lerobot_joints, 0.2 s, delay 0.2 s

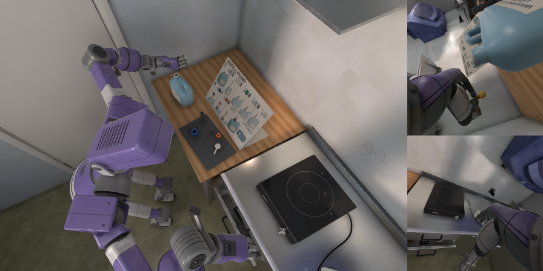R joints 114 51 -35 112 -109 115 -136, 491 -248 1157, 0 0 -100, 100 0 0, 96, tips 15 -12 123, 21 106 124, 4 106 125, -13 107 122. L joints 87 134 -107 100 63 47 -43, 245 689 1003, 63 74 -22, -77 63 -11, 0, tips 18 -35 106, 19 -54 108, 7 -43 69, -10 -41 61. Torso joints 374. Base. Camera 439 -257 1870, -6 46 -88, 100 5 -5
{"right_j1.pos": 113.6, "right_j2.pos": 51.3, "right_j3.pos": -34.8, "right_j4.pos": 112.1, "right_j5.pos": -109.2, "right_j6.pos": 115.1, "right_j7.pos": -136.5, "right_grip.pos": 100, "right_thumb_x.pos": 14.9, "right_thumb_y.pos": -12.0, "right_thumb_z.pos": 123.1, "right_index_x.pos": 21.1, "right_index_y.pos": 105.6, "right_index_z.pos": 124.2, "right_middle_x.pos": 3.9, "right_middle_y.pos": 106.3, "right_middle_z.pos": 125.3, "right_ring_x.pos": -12.5, "right_ring_y.pos": 106.7, "right_ring_z.pos": 121.6, "left_j1.pos": 87.2, "left_j2.pos": 133.7, "left_j3.pos": -106.7, "left_j4.pos": 99.9, "left_j5.pos": 62.7, "left_j6.pos": 46.6, "left_j7.pos": -43.2, "left_grip.pos": 0, "left_thumb_x.pos": 17.7, "left_thumb_y.pos": -35.3, "left_thumb_z.pos": 106.2, "left_index_x.pos": 18.8, "left_index_y.pos": -54.3, "left_index_z.pos": 107.8, "left_middle_x.pos": 6.6, "left_middle_y.pos": -43.5, "left_middle_z.pos": 69.1, "left_ring_x.pos": -9.9, "left_ring_y.pos": -41.4, "left_ring_z.pos": 61.0, "t1.pos": 373.6, "forward.pos": 0.0, "left.pos": 0.0, "turn_left.pos": 0.0}

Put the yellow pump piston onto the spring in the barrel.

{"right_j1.pos": 113.6, "right_j2.pos": 51.2, "right_j3.pos": -34.8, "right_j4.pos": 112.1, "right_j5.pos": -109.2, "right_j6.pos": 115.1, "right_j7.pos": -136.5, "right_grip.pos": 100, "right_thumb_x.pos": 14.9, "right_thumb_y.pos": -12.0, "right_thumb_z.pos": 123.1, "right_index_x.pos": 21.1, "right_index_y.pos": 105.6, "right_index_z.pos": 124.3, "right_middle_x.pos": 3.9, "right_middle_y.pos": 106.3, "right_middle_z.pos": 125.3, "right_ring_x.pos": -12.6, "right_ring_y.pos": 106.7, "right_ring_z.pos": 121.6, "left_j1.pos": 91.9, "left_j2.pos": 137.9, "left_j3.pos": -115.2, "left_j4.pos": 103.4, "left_j5.pos": 52.7, "left_j6.pos": 61.9, "left_j7.pos": -51.6, "left_grip.pos": 0, "left_thumb_x.pos": 18.0, "left_thumb_y.pos": -36.6, "left_thumb_z.pos": 105.8, "left_index_x.pos": 19.6, "left_index_y.pos": -51.8, "left_index_z.pos": 107.3, "left_middle_x.pos": 6.5, "left_middle_y.pos": -43.5, "left_middle_z.pos": 68.9, "left_ring_x.pos": -9.9, "left_ring_y.pos": -41.4, "left_ring_z.pos": 61.5, "t1.pos": 373.5, "forward.pos": 0.1, "left.pos": 0.0, "turn_left.pos": 0.0}
